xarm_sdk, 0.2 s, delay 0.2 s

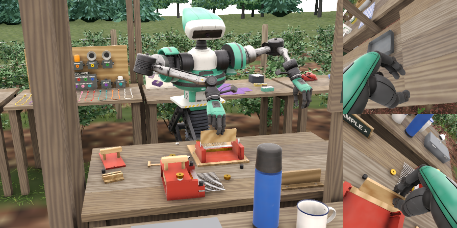R 573 -180 989, 3 -1 -100, 96 -27 3, 1, tips 15 37 124, 24 52 126, 5 54 125, -10 42 56, -22 42 51. L 432 378 1009, 0 2 -100, -100 -8 0, 32, tips 15 -23 124, 24 -70 126, 6 -70 125, -10 -40 66, -21 -39 59. Base. Camera 1879 -911 1505, -90 35 -28, 37 93 -3
right.set_servo_cartesian([572.9, -179.6, 988.6, 178.1, 0.3, 74.6])
right.set_gripper_position(6)
right.move_thumb(14.7, 37.2, 123.8)
right.move_index(24.3, 52.1, 125.7)
right.move_middle(5.4, 53.5, 125.0)
right.move_ring(-10.3, 41.8, 56.1)
right.move_little(-21.7, 41.6, 51.0)
left.set_servo_cartesian([432.3, 378.3, 1008.9, -179.9, 0.9, -85.3])
left.set_gripper_position(282)
left.move_thumb(15.0, -23.2, 124.4)
left.move_index(24.1, -70.2, 125.8)
left.move_middle(6.1, -69.9, 125.0)
left.move_ring(-10.0, -40.2, 65.6)
left.move_little(-21.1, -38.9, 59.3)
base.move(0.0, 0.0, 0.0)

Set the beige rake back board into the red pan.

right.set_servo_cartesian([574.0, -161.2, 966.3, 178.0, 0.0, 74.1])
right.set_gripper_position(0)
right.move_thumb(17.1, 55.5, 116.4)
right.move_index(21.3, 41.1, 120.7)
right.move_middle(5.1, 44.8, 120.7)
right.move_ring(-10.5, 42.0, 56.0)
right.move_little(-21.3, 41.6, 50.9)
left.set_servo_cartesian([431.7, 377.8, 1008.2, -180.0, 0.9, -85.4])
left.set_gripper_position(281)
left.move_thumb(15.3, -22.6, 124.3)
left.move_index(24.1, -71.1, 125.0)
left.move_middle(6.1, -70.6, 125.0)
left.move_ring(-10.0, -40.4, 65.4)
left.move_little(-20.7, -38.9, 59.2)
